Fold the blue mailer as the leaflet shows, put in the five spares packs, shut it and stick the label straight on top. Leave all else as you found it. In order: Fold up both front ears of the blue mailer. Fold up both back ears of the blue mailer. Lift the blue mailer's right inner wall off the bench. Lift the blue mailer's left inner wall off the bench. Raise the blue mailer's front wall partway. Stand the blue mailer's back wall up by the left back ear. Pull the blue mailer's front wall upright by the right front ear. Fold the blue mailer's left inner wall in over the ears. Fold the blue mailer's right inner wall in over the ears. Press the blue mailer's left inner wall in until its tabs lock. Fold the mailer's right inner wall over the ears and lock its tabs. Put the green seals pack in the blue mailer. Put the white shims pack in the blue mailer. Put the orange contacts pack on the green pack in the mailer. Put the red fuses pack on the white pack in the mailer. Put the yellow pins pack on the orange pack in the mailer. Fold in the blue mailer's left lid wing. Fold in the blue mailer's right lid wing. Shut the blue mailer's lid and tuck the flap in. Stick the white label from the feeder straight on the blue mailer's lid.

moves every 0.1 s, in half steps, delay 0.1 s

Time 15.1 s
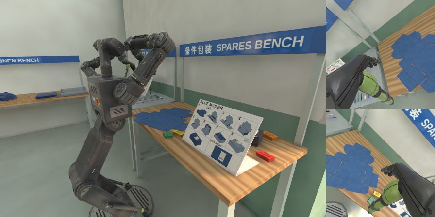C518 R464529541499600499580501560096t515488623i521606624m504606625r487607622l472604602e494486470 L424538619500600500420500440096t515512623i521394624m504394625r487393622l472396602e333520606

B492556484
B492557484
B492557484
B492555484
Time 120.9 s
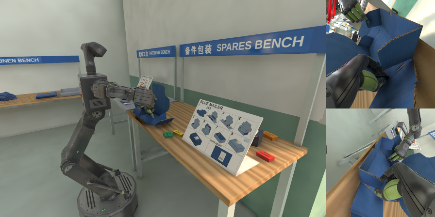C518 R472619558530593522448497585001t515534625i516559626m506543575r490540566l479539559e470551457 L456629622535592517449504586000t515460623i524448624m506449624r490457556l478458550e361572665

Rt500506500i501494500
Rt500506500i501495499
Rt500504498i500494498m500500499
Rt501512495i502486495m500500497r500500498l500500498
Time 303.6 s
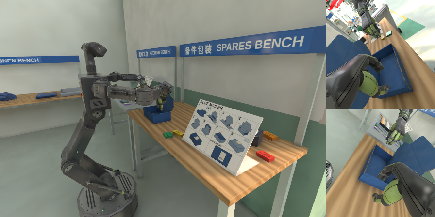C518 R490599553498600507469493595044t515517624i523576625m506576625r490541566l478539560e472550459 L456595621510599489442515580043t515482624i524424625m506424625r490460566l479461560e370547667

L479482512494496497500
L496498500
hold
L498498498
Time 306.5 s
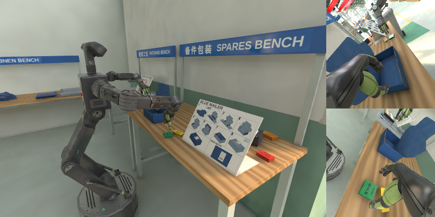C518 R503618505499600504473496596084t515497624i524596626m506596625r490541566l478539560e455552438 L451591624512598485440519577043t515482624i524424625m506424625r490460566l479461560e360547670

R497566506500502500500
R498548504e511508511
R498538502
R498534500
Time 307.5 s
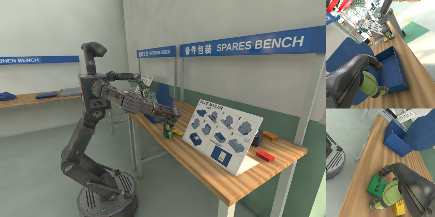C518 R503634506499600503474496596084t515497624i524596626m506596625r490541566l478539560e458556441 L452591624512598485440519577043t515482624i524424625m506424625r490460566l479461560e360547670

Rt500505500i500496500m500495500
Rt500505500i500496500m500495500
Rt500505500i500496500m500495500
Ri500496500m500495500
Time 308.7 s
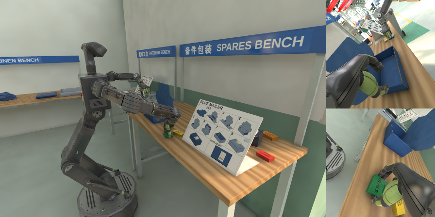C518 R503634506499600503474496596056t515509624i524581626m506581625r490541566l478539560e458556441 L452591624512598485440519577043t515482624i524424625m506424625r490460566l479461560e360547670

Rt500509499i499498499m500495499l501500499
Rt501516499i499496500m500492499r500500497l501500497
Rt501519498i499492500m500491498
Rr500500497
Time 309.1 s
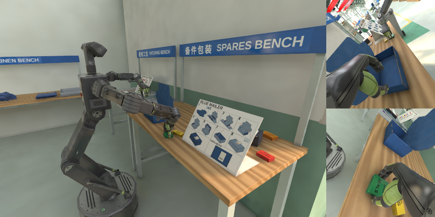C518 R503634505499600503474497596053t515512624i523581625m506580625r490541564l479539558e458556441 L452591624512598485440519577043t515482624i524424625m506424625r490460566l479461560e360547670

Rt501518498i500490499m500489498r500500497l501500497
hold
Rr500500497
Ri499491499r500501497l500500498
hold
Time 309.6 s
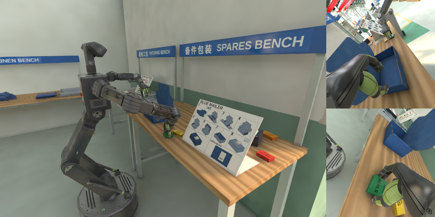C518 R503634506499600503474497596052t515512624i524579625m507579625r490540560l479539555e458556441 L452591624512598485440519577043t515482624i524424625m506424625r490460566l479461560e360547670

R498482500r500501497l500500498
R498454500
R496424500
R496400500r500501499l500501499
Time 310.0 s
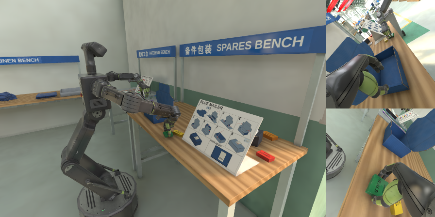C518 R503628506499600504474496596052t515512624i524579625m507579625r490541557l479539552e456553439 L452591624512598485440519577043t515482624i524424625m506424625r490460566l479461560e360547670

R495398510500498500500
R489412529
R485438557498496500500
R481464587498494500500r499501499l500501499
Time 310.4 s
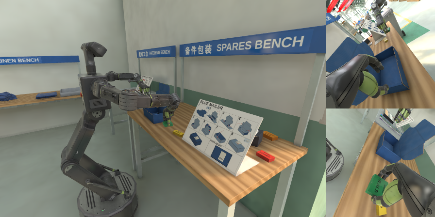C518 R502610508500600504473496596052t515512624i524579625m507579625r490542556l478540552e455551438 L451591623512598485440519577043t515482624i524424625m506424625r490460566l479461560e360547670

R475480604500494502500e544500546
R473486610502494500500e546498552
R473490608500494500500
R473494608500494500500
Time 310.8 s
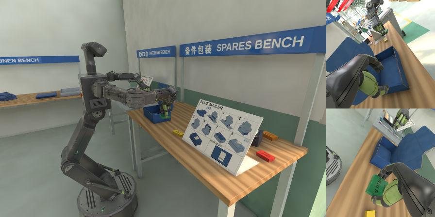C518 R498605532499600503468497595052t515512624i524579625m507579625r490543556l478541551e466551450 L452591624512598485440519577043t515482624i524424625m506424625r490460566l479461560e360547670

R473496608502494500500
R473500608502492500500
R475502608500492500500
R475504608500494498500e535502589
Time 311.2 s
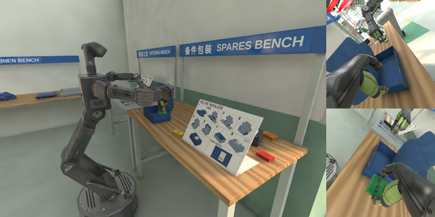C518 R492605555498600503463497593052t515512624i524579625m507579625r490543556l478541551e475553467 L452591624512598485440519577043t515482624i524424625m506424625r490460566l479461560e360547670

R475506606502494498500e528500591
R475510606502494498500e524504598
R476520596500494500500
R479532581500496500500
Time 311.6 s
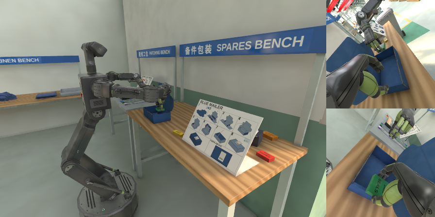C518 R488607576499600503459497591052t515512624i524579625m507579625r490543556l478541551e479553482 L452591624512598485440519577043t515482624i524424625m506424625r490460566l479461560e360547670

R488552551
R494574522
R500580502
R500572496e493536509
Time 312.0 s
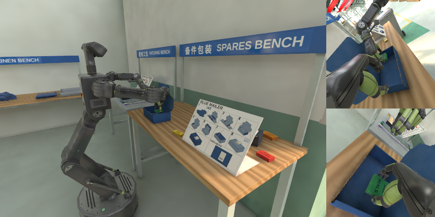C518 R485618588498600502457497590052t515512624i524579625m507579625r490543556l478541551e480559495 L451591624512598485440519577043t515482624i524424625m506424625r490460566l479461560e360547670

R498556498e495526512
R498542498e495520508
R498526498
hold
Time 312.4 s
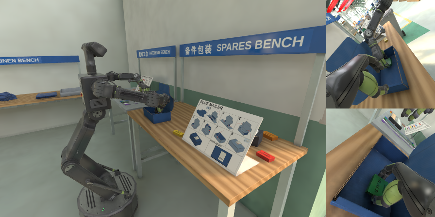C518 R485632588499600503457497590052t515512624i524579625m507579625r490543556l478541551e479566496 L451591624512598485440519577043t515482624i524424625m506424625r490460566l479461560e360547670

hold
hold
hold
R500498498
R500498496
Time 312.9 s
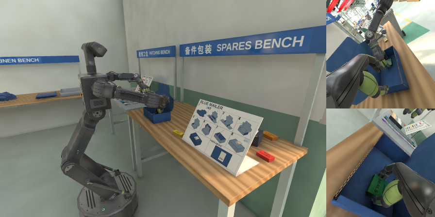C518 R485633588499600503458497590052t515512624i524579625m507579625r490543556l478541551e478566496 L451591624512598485440519577043t515482624i524424625m506424625r490460566l479461560e360547670

hold
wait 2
Rt500509499i500496499m500495499
Rt501500500i500499500m500499500
Rt500498500i500502500m500502500
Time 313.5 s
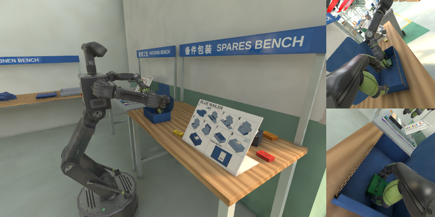C518 R485633588499600503458497590053t515511624i524579625m507579625r490543556l478541551e478566496 L451591624512598485440519577043t515482624i524424625m506424625r490460566l479461560e360547670

Rt500497500i500505500m500504500
Rt500494500i500509500m500509500r500499502l500499501
Rt499494500r501497503l501498505
Rt500497500i500504500r500498506l500499504
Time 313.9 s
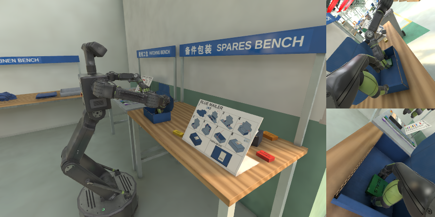C518 R485633588499600503458497590062t516507624i524585625m507584626r490543556l478541551e478566496 L451591624512598485440519577043t515482624i524424625m506424625r490460566l479461560e360547670

Rm500501500r500499504
Rt500501500l501499504
Rr500500502l501499504
R498486498r500500502l501499504
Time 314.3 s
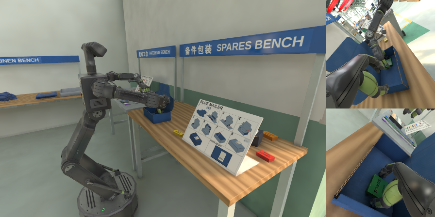C518 R485633588499600503458497590069t515504624i524588625m507589626r490540561l478540556e478566496 L451591624512598485440519577043t515482624i524424625m506424625r490460566l479461560e360547670

R498464498r500500502
R498438498r500500502
R498416498r500500502
R498408498r500500502e508454497
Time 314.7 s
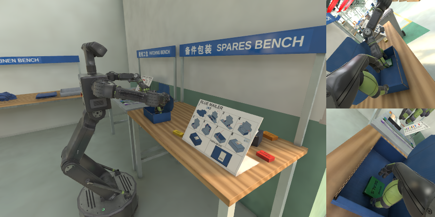C518 R485624588499600503458497591068t515505624i524588625m507588626r490540564l479539559e480561494 L451591624512598485440519577043t515482624i524424625m506424625r490460566l479461560e360547670

R498414498e506456497
R496440496500498500500e504470500
R498472498
hold
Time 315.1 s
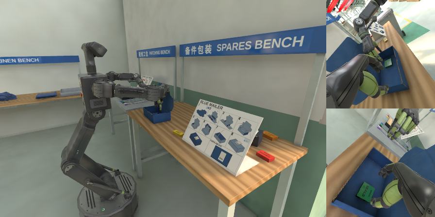C518 R485609588499600503457497590068t515505624i524588625m507588626r490540566l479539560e481554493 L451591624512598485440519577043t515482624i524424625m506424625r490460566l479461560e360547670

hold
R498498498
R498488480t500488500i500512500m500512500 Lt500513500i500488500m500488500
R496468448t500485499i499513500m500516500 Lt500525500i500476500m500476500
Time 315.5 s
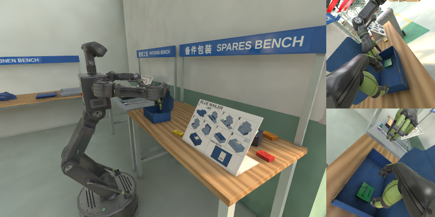C518 R485609587499600503457497590069t515504625i524589625m507589626r490540566l479539560e480554492 L451591624512598485440519577044t515482624i524424625m506423625r490460566l479461560e360547670

R499458420500504500500t500487499 Lt500524500i500477500m500476500
R500460404502510500500i500505500
R503470396502514500500i500503499
R505476392500518500500e467482397 Li500499500
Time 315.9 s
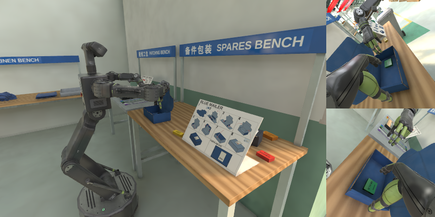C518 R486602573499600504460496592096t515490624i523602625m507604626r490540566l479539560e479551478 L451591624512598485440519577093t515507624i524399625m506399626r490460566l479461560e360547670

R505478390500520502500
R505480390500520502500
R505482390500520500500
R505484390500520500500
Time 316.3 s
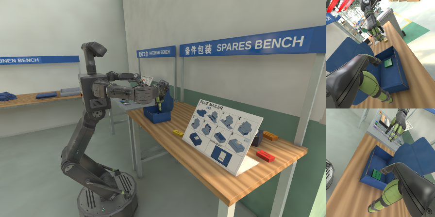C518 R487597550500600505474495596096t515489623i523600626m507604626r490540566l479539560e469549455 L451591624512598485440519577096t515508624i524398625m506398625r490460566l479461560e360547670

R505486390500520502500 L500474504502506498500
R505488390500520502500 L507430513506516497500
R505488390500520500500 L510398519508524495500
R505490390500520500500 L510388519508526495500e537458489
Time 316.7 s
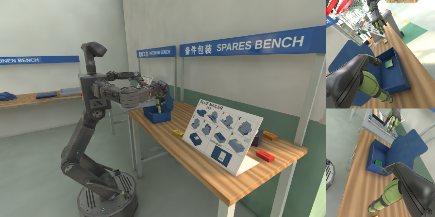C518 R488594526500600505489495599096t515489623i523600626m507604626r490540566l479539560e454547437 L452585625513598486444518581095t515508624i524398625m506398625r490460566l479461560e362545669

R505494390500520500500 L510390519508526495500e539452485
R505494390500520500500 L510388519508526495500e548450480
R505496390500520500500 L510390519506526495500e548450476
R507496390500520500500e432502472 L510390519507526493500e551450472
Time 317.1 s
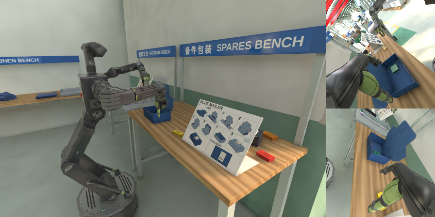C518 R490593502501600506504494600096t515489623i523600626m507604626r490540566l479539560e436546425 L455561629514598490462515591095t515508624i524398625m506398625r490460566l479461560e370535666

R505498392500520502500 L507416515506520495500e544456474
R505500392500520502500 L503458508504510498500
R505504390500522500500
R505504392500522500500
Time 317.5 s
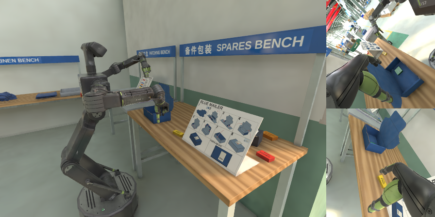C518 R492593478501600506519493598096t515489623i523600626m507604626r490540566l479539560e422546420 L458544632517598492476512596095t515508624i524398625m506398625r490460566l479461560e378527661

R502504404500518500500
R502502426500514500500
R502502454500508500500
R500500482
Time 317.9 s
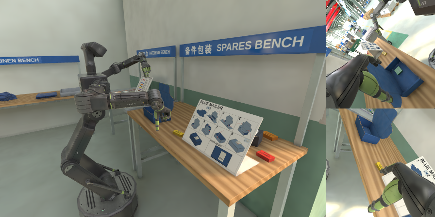C518 R493594457503600507533493594096t515489623i523600626m507604626r490540566l479539560e414546418 L458544632516598492475512596095t515508624i524398625m506398625r490460566l479461560e378527661

hold
L496498502
hold
hold
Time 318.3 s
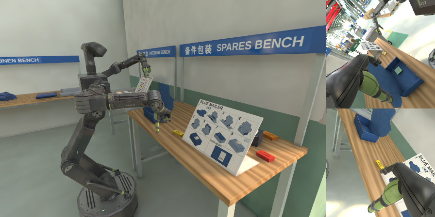C518 R493594455502600507534493594096t515489623i523600626m507604626r490540566l479539560e413546418 L458544633516598492475512596095t515508624i524398625m506398625r490460566l479461560e378527661

hold
R496498502
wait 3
B501499499
B504494497
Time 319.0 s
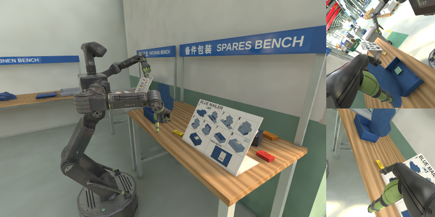C518 R493594455502600507534493594096t515489623i523600626m507604626r490540566l479539560e413546418 L458544632516598492475512596095t515508624i524398625m506398625r490460566l479461560e379527661

B509487493
R502500500 B514480489
B519474485
B523468482
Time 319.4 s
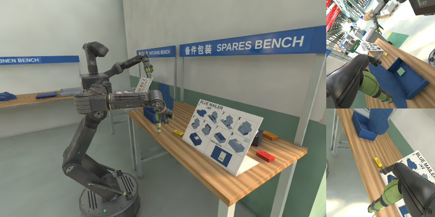C518 R498594448503600506537493593096t515489623i523600626m507604626r490540566l479539560e418546413 L468544626516598491478513597095t515508624i524398625m506398625r490460566l479461560e391527657

B527462478
B530457476
B533453473
B535449471
